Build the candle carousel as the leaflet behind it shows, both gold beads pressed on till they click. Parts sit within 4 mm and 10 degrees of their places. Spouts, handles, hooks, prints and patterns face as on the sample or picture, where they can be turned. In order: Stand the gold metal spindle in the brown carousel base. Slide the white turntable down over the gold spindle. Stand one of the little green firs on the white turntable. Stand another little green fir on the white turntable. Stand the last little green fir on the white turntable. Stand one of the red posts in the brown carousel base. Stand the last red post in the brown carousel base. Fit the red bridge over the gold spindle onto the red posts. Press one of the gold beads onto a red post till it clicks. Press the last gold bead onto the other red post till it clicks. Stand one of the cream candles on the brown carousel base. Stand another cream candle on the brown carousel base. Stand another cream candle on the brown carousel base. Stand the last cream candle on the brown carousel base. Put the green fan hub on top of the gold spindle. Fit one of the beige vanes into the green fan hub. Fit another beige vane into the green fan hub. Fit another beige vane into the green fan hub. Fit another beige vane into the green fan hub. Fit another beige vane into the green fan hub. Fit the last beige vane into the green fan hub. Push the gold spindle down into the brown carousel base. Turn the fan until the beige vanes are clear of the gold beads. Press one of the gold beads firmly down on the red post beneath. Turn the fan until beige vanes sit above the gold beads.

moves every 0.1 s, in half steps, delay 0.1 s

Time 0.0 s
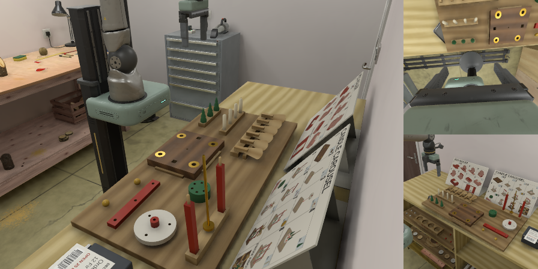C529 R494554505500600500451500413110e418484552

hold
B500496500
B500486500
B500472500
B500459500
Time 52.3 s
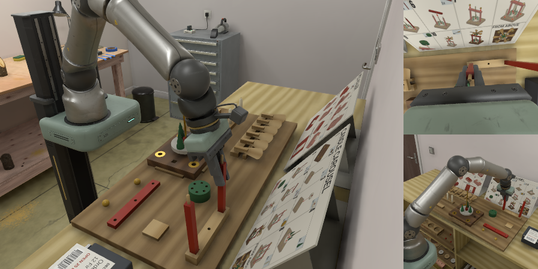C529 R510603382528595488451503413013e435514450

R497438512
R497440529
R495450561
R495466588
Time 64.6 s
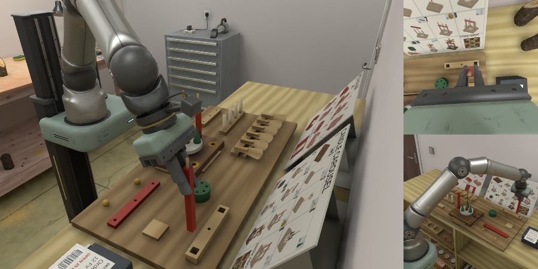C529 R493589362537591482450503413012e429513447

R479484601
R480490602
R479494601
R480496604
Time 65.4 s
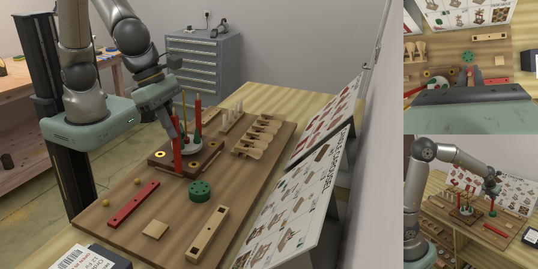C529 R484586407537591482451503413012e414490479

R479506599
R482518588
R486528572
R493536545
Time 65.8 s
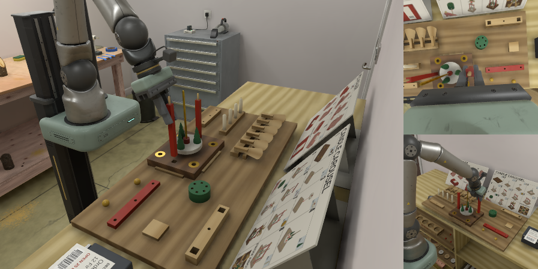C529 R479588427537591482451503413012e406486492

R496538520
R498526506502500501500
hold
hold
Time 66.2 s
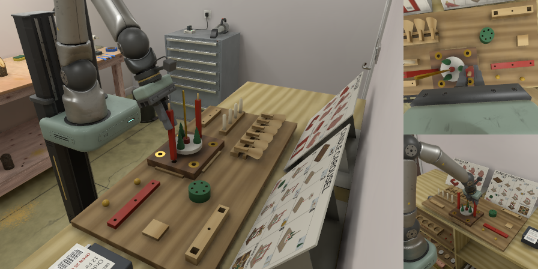C529 R479594432537591482451503413012e406486493

hold
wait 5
R502502501500498500500
R502508501499496502500
R502510501
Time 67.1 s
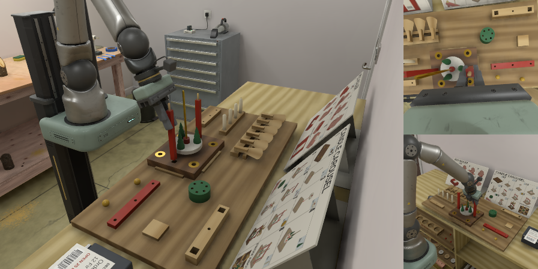C529 R479595432537591483452503413012e406486492

R500512500
R500512500
R500512500
R500512500
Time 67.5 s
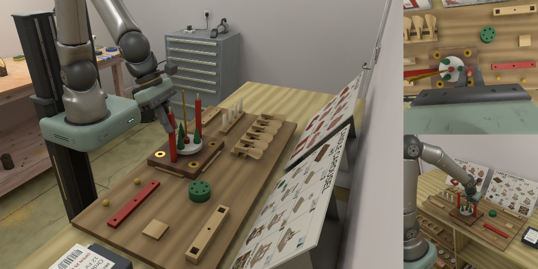C529 R479597432537591483452503412012e407486491

R500514500
R500516500
R499516502
R499518502
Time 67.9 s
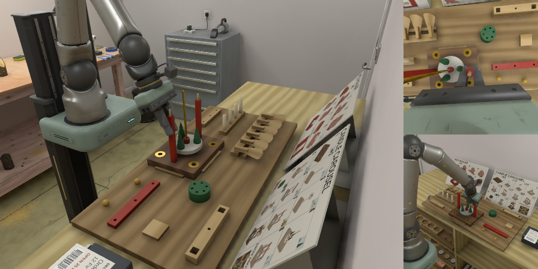C529 R479599432537591483452503412012e408486490

R500520500
R500520500
R500520500
R499518502
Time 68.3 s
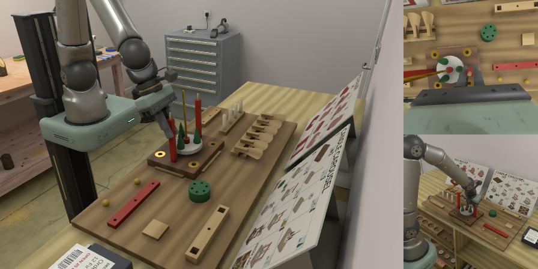C529 R479601432537591483452503412012e409487489

R499522502
R499526502
hold
hold
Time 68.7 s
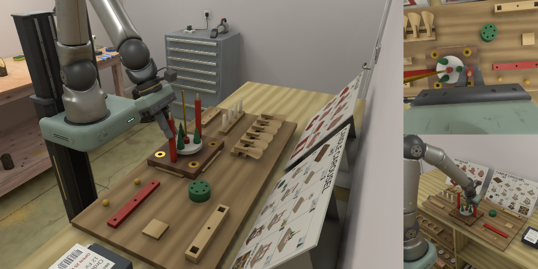C529 R479601432537591482452503412012e410487489

R502514501
R502504501501500503516
R500502500
R500500500
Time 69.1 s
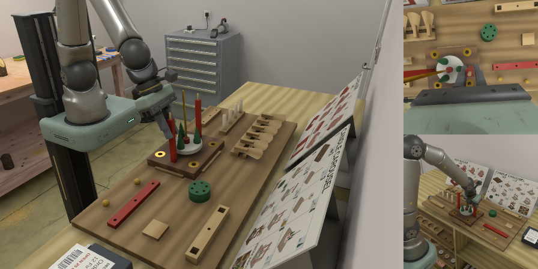C529 R479601432537591483452503412018e409487489

hold
hold
hold
R495488502
R490474504
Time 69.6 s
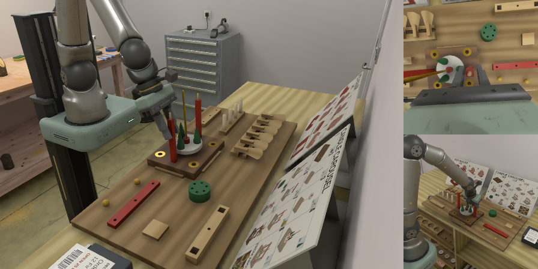C529 R479601432536591483452502412028e409487489

R484460508
R484454508
R484460507
R488472504
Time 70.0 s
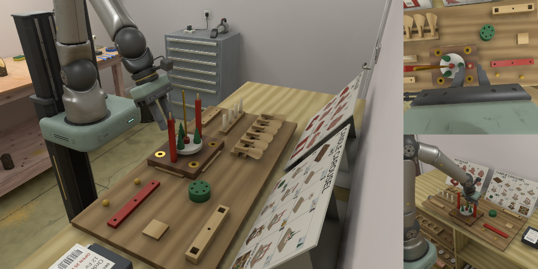C529 R476595433537591483452502412028e404485495

R495486502
hold
hold
hold
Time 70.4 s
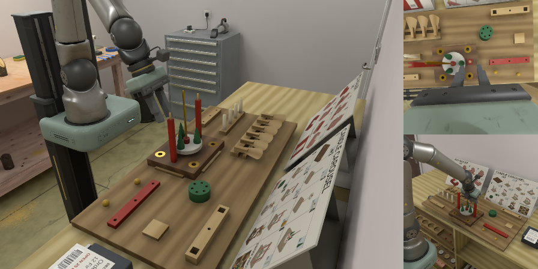C529 R474589434537591483452502412028e401484498

hold
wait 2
R490480504500498500500
R481464505502496501500
R477466499501488503500
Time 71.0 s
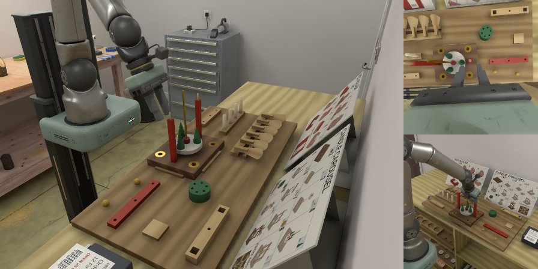C529 R474588434536592483453502412028e400484499

R480482490502480505521
R484496481501472507500
R486510475501466507500
R488518471503466508500
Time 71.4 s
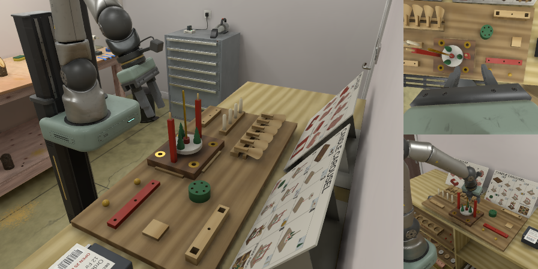C529 R469583432535593490469502405049e398484499

R488518471503466510500
R488520471501464509500
R488522471499466508500
R488522471499466508500
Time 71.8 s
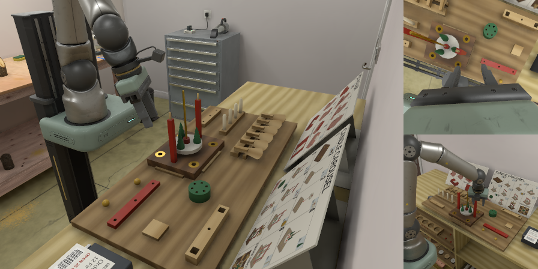C529 R466588425530595500495502400049e404486491

R489522470499466508500
R489524468498466510500
R489524470498466510500
R490524470497466507500
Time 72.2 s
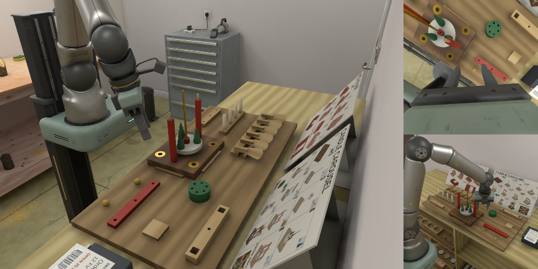C529 R464593419523597506521502402049e410488482

R489524468497464507500
R489524468497464507500
R489526468495466507500
R489526468493466506500
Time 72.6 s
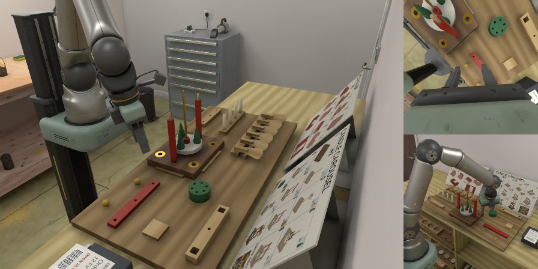C529 R461598412515598510547502411049e414492474

R489526468493466506500
R489528468494466509500
R490530466493466506500
R492532467493466506500
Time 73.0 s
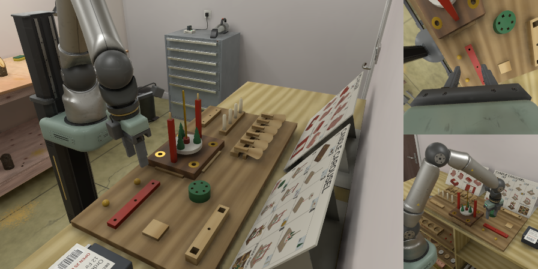C529 R459604405507599508568501427049e418496467

R490534466491466505500
R491544468492468503500
R492550473494470504500e518522471
R496550483495480502500e520522476
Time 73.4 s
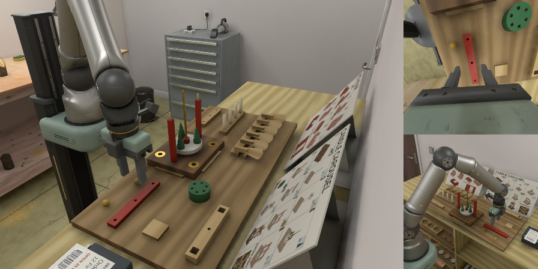C529 R457613397503600504584500446049e420500460

R500544494
R499526497
R498508499500500500500
R500500500
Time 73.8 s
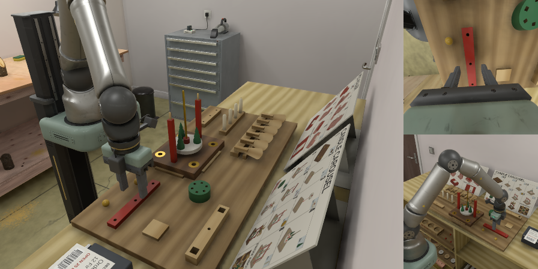C529 R457621396502600503587500451049e423504456

hold
hold
hold
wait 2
R501520503
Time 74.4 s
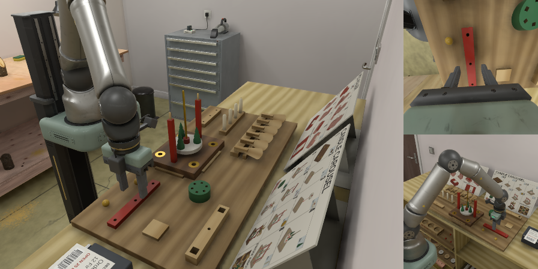C529 R457621396502600503587500452049e423504456

R501538503
R501542503
R499534502
R499520502
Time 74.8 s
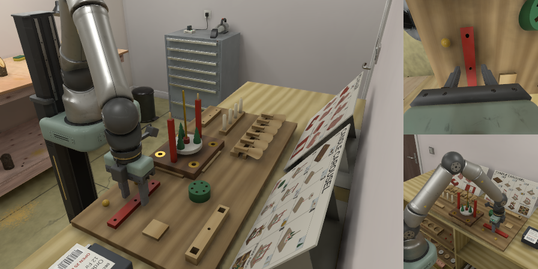C529 R457628396502600503587500451049e425506453

R500508500
hold
R500500500500500500460
R500500500500500500460
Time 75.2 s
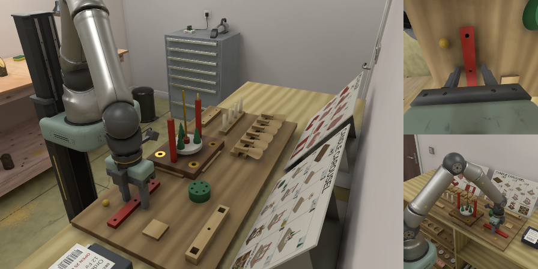C529 R457629396502600503587500451049e426507452

R500500500500500500460
R500500500500500500490
R500500500500500500490
R500500500500500500490
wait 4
R499478502
R500454506
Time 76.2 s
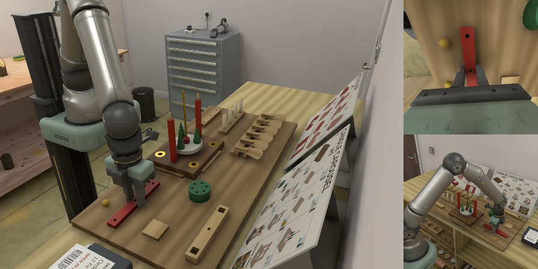C529 R457629396502600503587500451024e426507452

R501432524
R504418543500498500500
R505414558500496500500
R505418562500494500500
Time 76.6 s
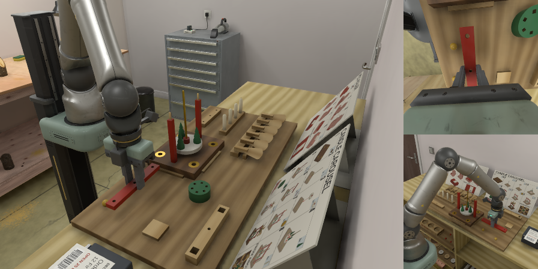C529 R457616401502600502588500452024e421500461

R509422564
R514422566502498501500
R521424565502498501500
R528426563
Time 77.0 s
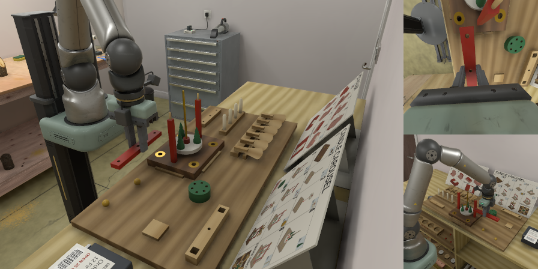C529 R459598415502600502589499455024e414491477

R534426561
R538426561
R543428558
R550432557502502501500
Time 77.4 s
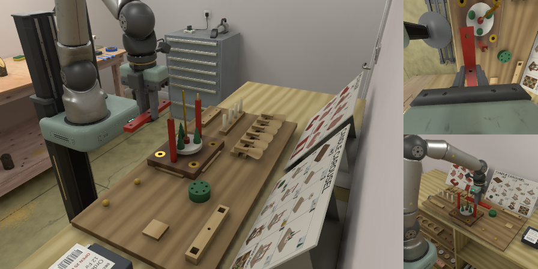C529 R466582429502600502589500455024e409487488

R560440554502504501500
R565450552500504500500
R561470542500504500500
R551492529500504500500
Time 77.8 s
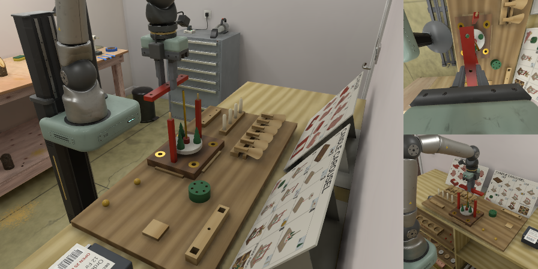C529 R477569440501600503588500453024e408486493

R534516518
R516530509
R503522503
R500508500
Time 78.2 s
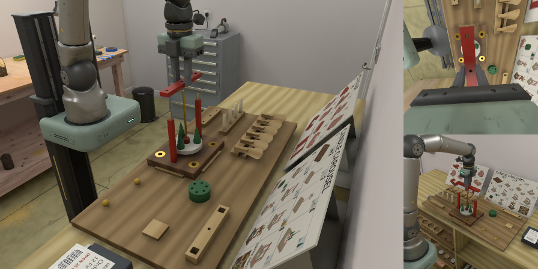C529 R486570446501600503587500452024e412487491

hold
hold
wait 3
R500502500
R500506500500502500500
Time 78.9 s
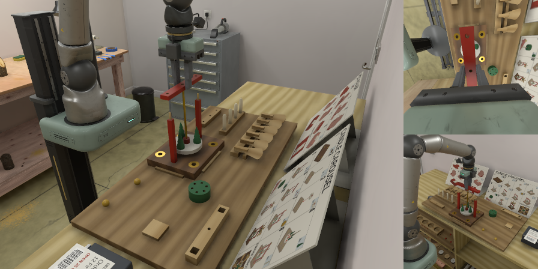C529 R486571446501600503587500452024e412487491

R500510500
R500512500
R500512500
R500510500
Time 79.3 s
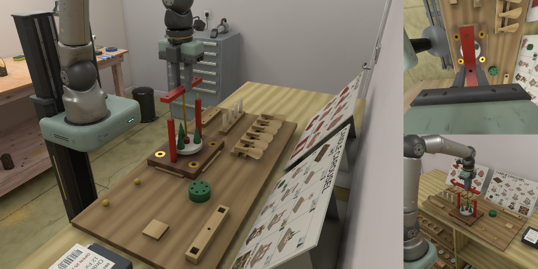C529 R486573446501600503587500451024e413487491

R500508500
hold
hold
hold
R501514503
